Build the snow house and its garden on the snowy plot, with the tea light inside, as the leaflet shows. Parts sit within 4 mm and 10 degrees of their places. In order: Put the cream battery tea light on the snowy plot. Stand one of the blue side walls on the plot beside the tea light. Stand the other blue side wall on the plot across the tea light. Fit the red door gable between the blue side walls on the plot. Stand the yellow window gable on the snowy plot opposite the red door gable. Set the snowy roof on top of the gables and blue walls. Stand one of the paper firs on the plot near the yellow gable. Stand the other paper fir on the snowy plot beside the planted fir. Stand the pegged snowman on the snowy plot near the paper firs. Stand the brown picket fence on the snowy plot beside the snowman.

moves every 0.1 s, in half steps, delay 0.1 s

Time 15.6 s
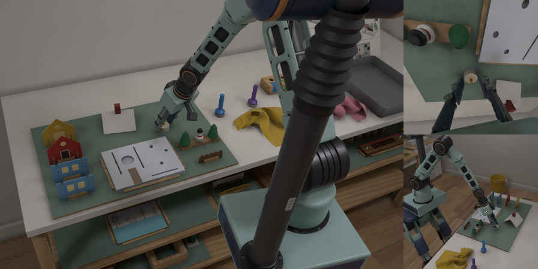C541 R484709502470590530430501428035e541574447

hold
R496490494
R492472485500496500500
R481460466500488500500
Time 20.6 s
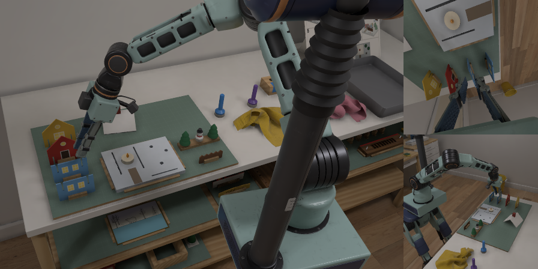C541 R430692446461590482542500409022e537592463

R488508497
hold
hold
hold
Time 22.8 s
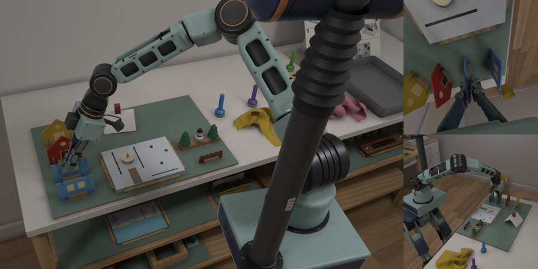C541 R423704442461590481544500410002e527600462

R502464501500502500500
R516456508500512500500
R531460515499522502500
R538468518499530502500
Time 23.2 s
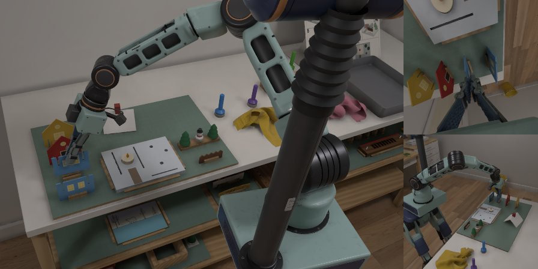C541 R426696444459590485536501407002e532591460

R538478518498534499500e528446469
R534484517498536499500e522448464
R536486517498538499500
R537488516498538499500
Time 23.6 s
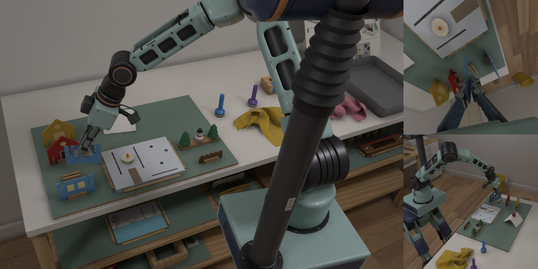C541 R434692447456590495509499400002e538579452

R537488516500536500500
R536490517500536500500
R538490518498538499500
R538492518498538499500
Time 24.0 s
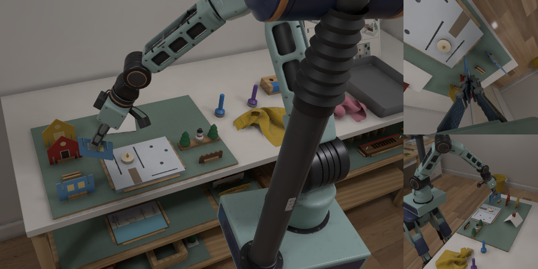C541 R442689451456589507481498402002e539569439

R538494518500536500500
R538494518500536500500
R538496518500538500500
R540498517499538497500
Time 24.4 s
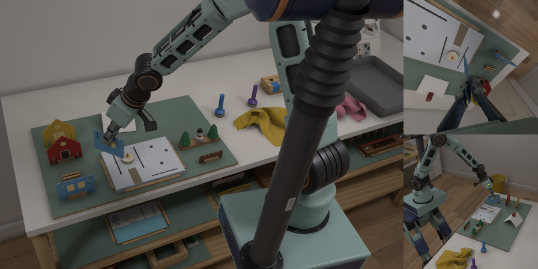C541 R450688455458589518455497411002e539563427

R540500517499538497500
R540502519500538500500
R538506518500536500500
R536508517500536500500
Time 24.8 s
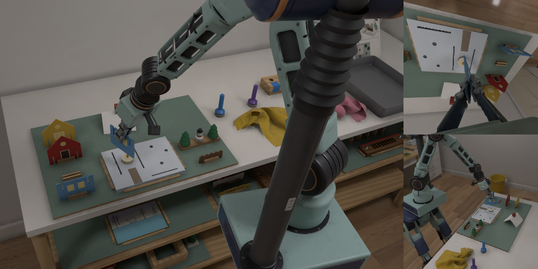C541 R460689460466589529429496429002e537561417

R536514517500538500500
R531520515500536500500
R528524511498534499500
R522528510500528500500
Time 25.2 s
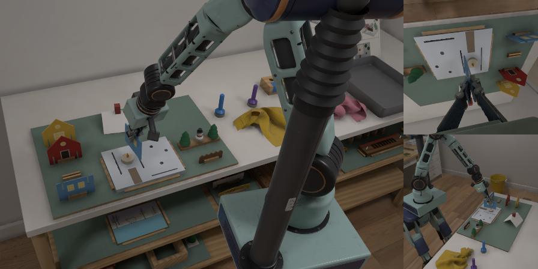C541 R466693462473590535415495448002e532561411

R514530507500520500500
R507524503500512500500
R502514501500508500500
R500506500
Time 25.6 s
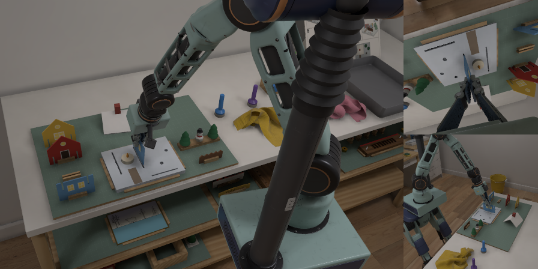C541 R468698463477590538410495457002e526564408

hold
hold
hold
R501504503499498502500
R502510505499496502500
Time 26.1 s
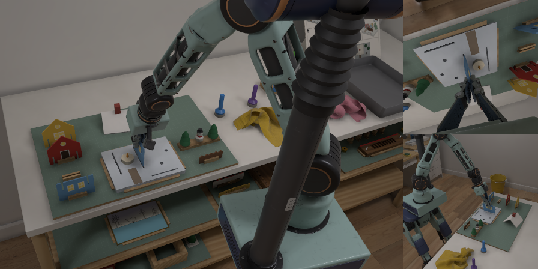C541 R467698463477590538410494457002e526564408

R504512506499496502500
R501508503
R500506500
R498506499
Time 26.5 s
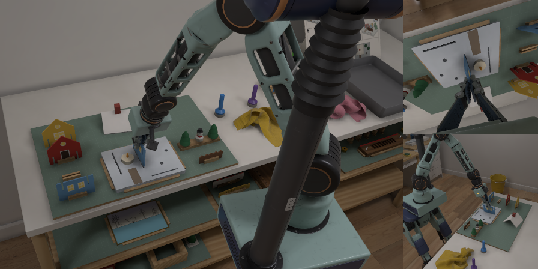C541 R468700464475590537411493456002e524565409

R498508499
R500508500
hold
hold
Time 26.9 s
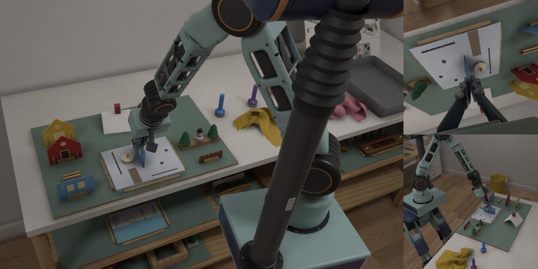C541 R468702464475590537411493456002e522566408

hold
R502506501497500505500
R504508502495500511510
R504506502497500507507
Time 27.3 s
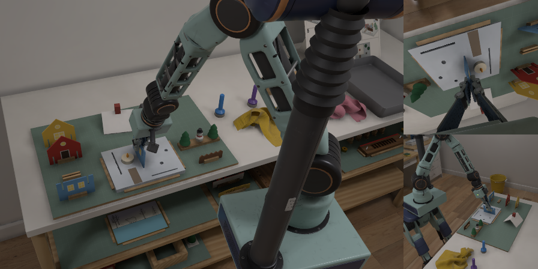C541 R468703465471589535411488456010e522566407

hold
hold
R501496498
R507478490
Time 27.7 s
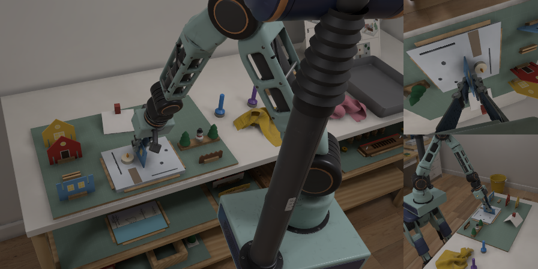C541 R468703465471589535411488456013e522566407

R512458484
R513438482501496498500e587460522
R510428485503488495509e597462525
R503428488505478489500
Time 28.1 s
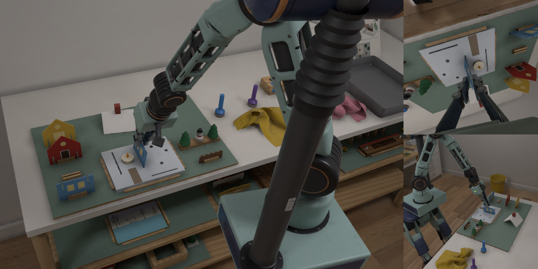C541 R471688461471589535414491450016e538559410

R495440487506472483500
R486450482505468480500
R480456477502466481500
R475462474501464485500
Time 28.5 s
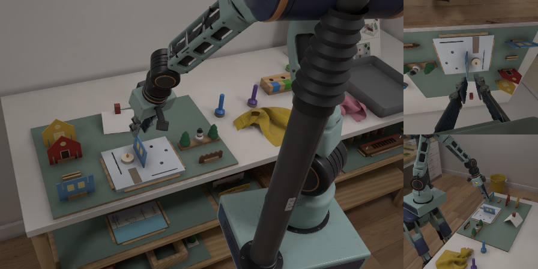C541 R469678457475591532425503434022e547556410

R469472472499464484500
R467486468498464486500
R461494466497464488500
R460500467495464491500
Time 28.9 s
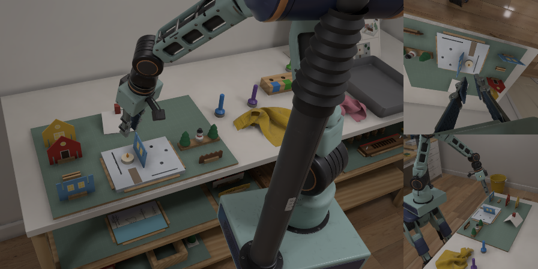C541 R461674449477594524450510414022e546557412

R462508468495462493500
R466512470494462495500
R466514470493462497500
R465518472492462498500
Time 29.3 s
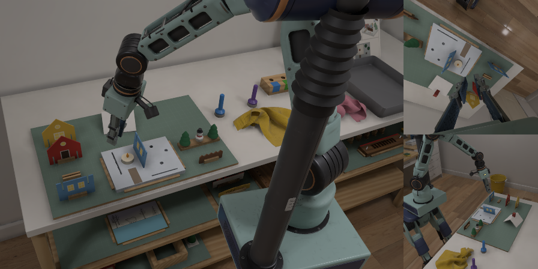C541 R453677442476596513477507403022e541559418

R467520473493464501500
R468520474492464503500
R467520475492462507500
R471522477493462510500
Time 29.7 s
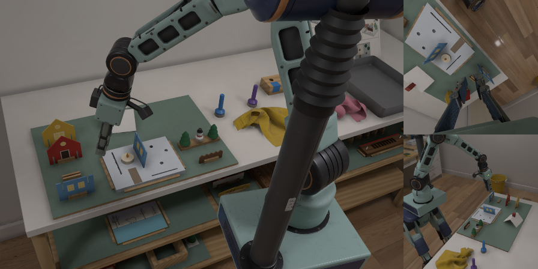C541 R447681437473596502501502400022e538564426

R471524477493464510500
R471524477495466511500
R471524477496464513500
R473526478495466515500
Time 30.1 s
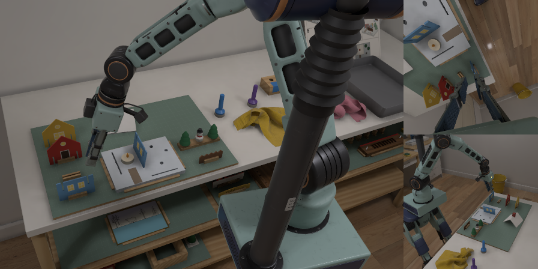C541 R440687432465593488531500405022e536569437

R474528481495472515500
R478528485497480512500
R484522488498486508500
R492512494500494504500
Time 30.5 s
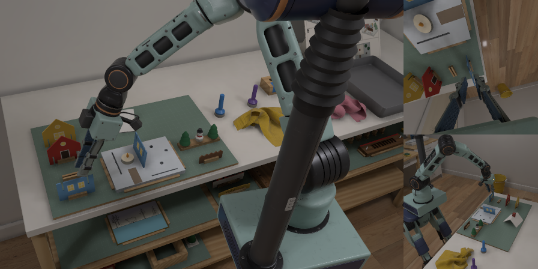C541 R435692429460590481544501410022e534576445

hold
hold
hold
R495518497
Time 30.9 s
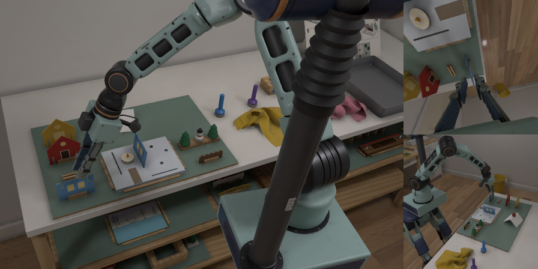C541 R435693429460590482544501410022e534577445

R488538492498502499500
R482546491
R482540491
R486534493
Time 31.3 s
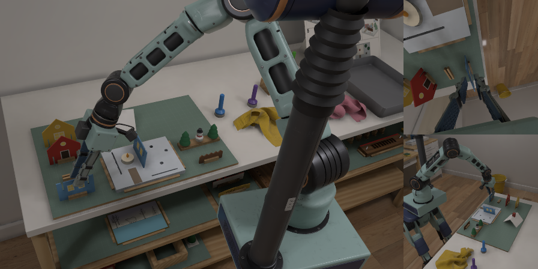C541 R432701427460590481543500410022e527582447

R489524495
R495512497
R498502499
hold
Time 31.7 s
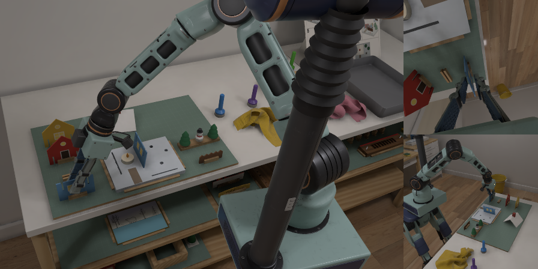C541 R431704426460590481543500410022e524583446

R502500501500500500478
hold
R500500500
hold
hold
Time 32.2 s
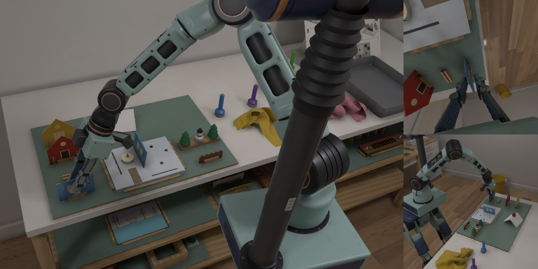C541 R431704426460590481543500410022e524583446

hold
hold
hold
hold
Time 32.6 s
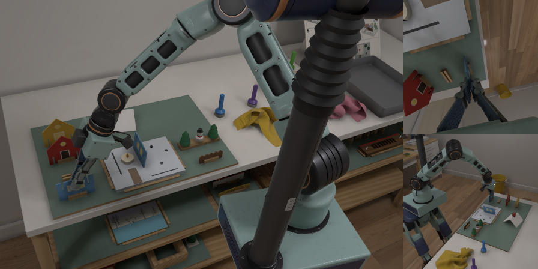C541 R431704426460590481543500410002e524583446

hold
R500482500
R501466503500502500500
R508462511500512500500
R515472520500524500500
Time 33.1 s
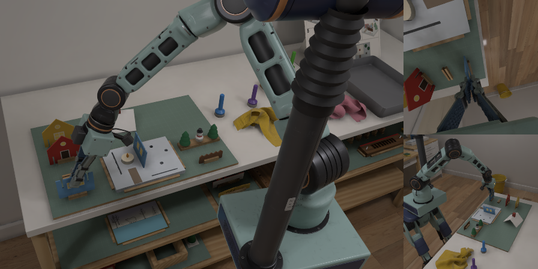C541 R431699427460590482542500409002e527580445

R517482524500530500500
R515490523498534499500
R516494521498538499500
R517494524500538500500
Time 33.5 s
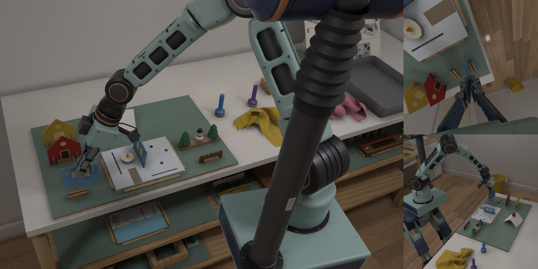C541 R434696432457590491519499402002e529573436

R517494524500538500500
R517496524498536499500
R517498524500536500500
R517498524500538500500
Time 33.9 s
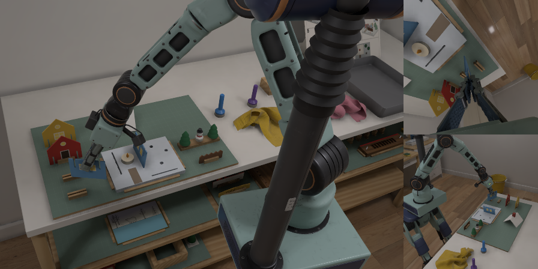C541 R439695438455589503488498401002e529568426

R518498522500538500500
R517498524500536500500
R519500525498536499500
R517498524500538500500
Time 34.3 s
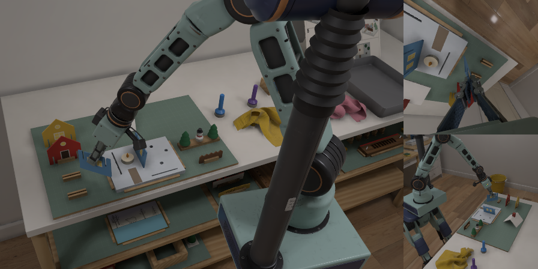C541 R442695442457589513464496407002e526565415

R517500524500538500500
R517500524500538500500
R519502525500536500500
R519504525500538500500
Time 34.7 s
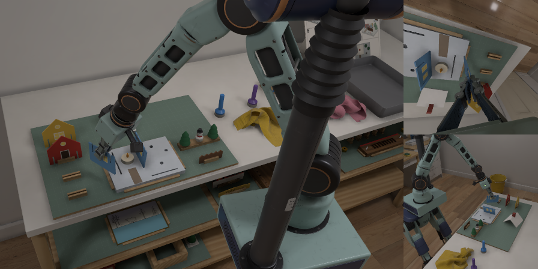C541 R446695448463589525437495423002e523565405

R518504522500538500500
R518504522500536500500
R515506523500536500500
R515508523500534500500
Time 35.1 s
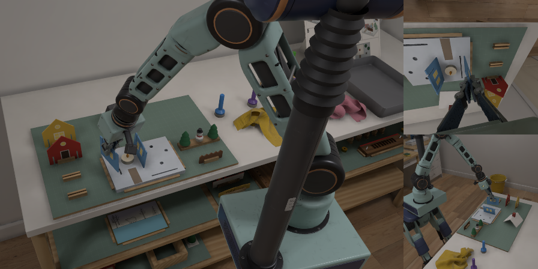C541 R450696453470590533418494443002e518567396

R514510518500526500500
R513512515500518500500
R509512509500510500500
R503508504500506500500
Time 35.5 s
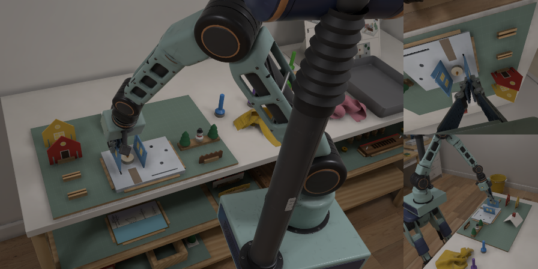C541 R452698456475590537410494456002e515570393

hold
R500500500
hold
hold
R500504500
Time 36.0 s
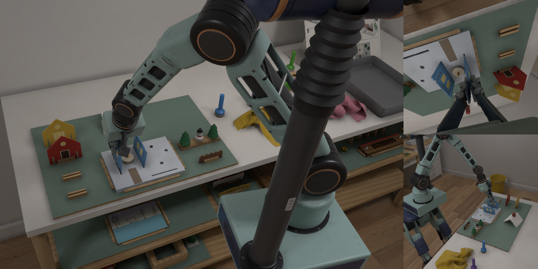C541 R453698456476590537410494457002e514570393

R502508501498498499500
R502510501
R501508503
R500508500
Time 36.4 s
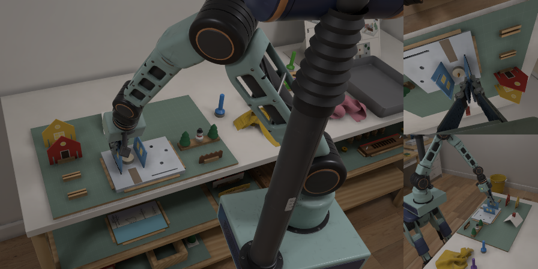C541 R453700456476590536410494457002e513571394

R500506500
R500506500
R500510500500500500500
hold
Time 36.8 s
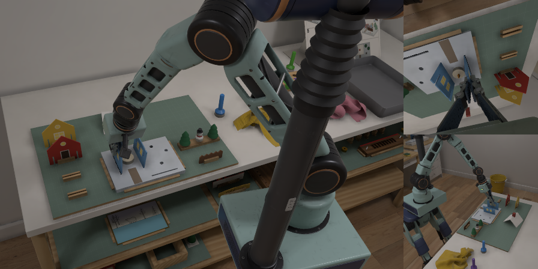C541 R453701456475590537410493457002e513571394

hold
R500504500
R500498500
hold
hold
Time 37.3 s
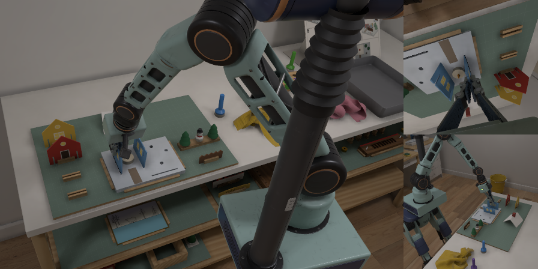C541 R453701456476590537410493457002e513571394

R500502500
R500504500
R500506500
R500508500
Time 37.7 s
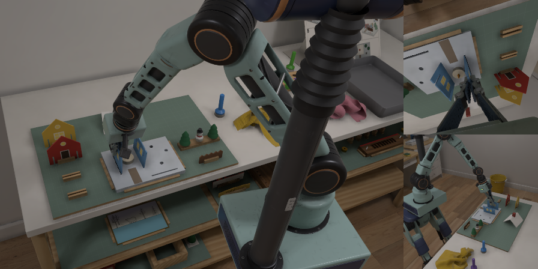C541 R453701456475590537410493457002e513571394

R500510500
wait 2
R500500500
R502492501
R502488501
